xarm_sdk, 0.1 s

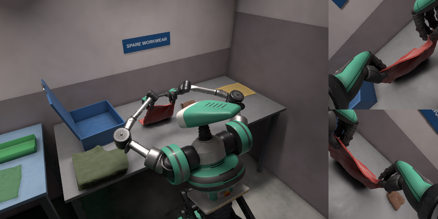R 650 -88 180, 19 3 -98, 97 17 19, 0, tips 17 41 124, 23 54 127, 5 52 124, -13 47 122, -27 48 109. L 653 83 179, 19 -2 -98, -97 13 -19, 0, tips 15 -36 125, 22 -51 126, 3 -51 126, -12 -47 122, -28 -49 109. Base. Camera -552 556 1003, 75 -36 -55, -46 -89 -4
right.set_servo_cartesian([649.7, -88.3, 179.7, 169.0, 0.3, 99.8])
right.set_gripper_position(0)
right.move_thumb(16.7, 40.6, 124.1)
right.move_index(22.5, 54.3, 126.6)
right.move_middle(4.7, 51.6, 123.8)
right.move_ring(-12.5, 46.6, 122.0)
right.move_little(-27.2, 48.4, 109.4)
left.set_servo_cartesian([653.2, 83.4, 179.1, -168.9, 0.2, -97.8])
left.set_gripper_position(0)
left.move_thumb(15.1, -35.9, 124.7)
left.move_index(22.1, -50.6, 125.7)
left.move_middle(3.1, -50.9, 125.9)
left.move_ring(-12.1, -47.3, 121.7)
left.move_little(-28.0, -49.1, 109.3)
base.move(0.0, 0.0, 0.0)

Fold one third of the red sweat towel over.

right.set_servo_cartesian([621.4, -87.9, 156.0, 171.7, 0.3, 99.7])
right.move_thumb(19.7, 71.4, 108.1)
right.move_index(19.1, 32.9, 117.2)
right.move_middle(4.9, 45.5, 120.8)
right.move_ring(-12.5, 47.4, 121.9)
right.move_little(-27.1, 48.4, 109.4)
left.set_servo_cartesian([625.2, 83.8, 155.3, -171.4, 0.2, -97.8])
left.move_thumb(19.1, -70.5, 108.0)
left.move_index(18.4, -30.2, 115.6)
left.move_middle(4.7, -40.8, 120.2)
left.move_ring(-12.1, -47.2, 121.7)
